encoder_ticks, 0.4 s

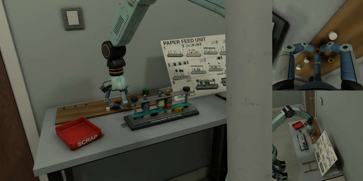R joints -18 50 79 -4 44 13, 546 186 12, 0 -1 -100, 99 14 0, 16, tips 0 -17 132, 14 7 131, -13 7 131. Torso joints 271. Base. Camera -199 371 357, 89 -31 -34, -36 -93 -7
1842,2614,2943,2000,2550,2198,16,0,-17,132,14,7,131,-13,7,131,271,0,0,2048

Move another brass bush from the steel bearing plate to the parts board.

1842,2613,2943,2000,2550,2177,20,0,-20,132,17,9,132,-16,9,132,271,0,0,2048
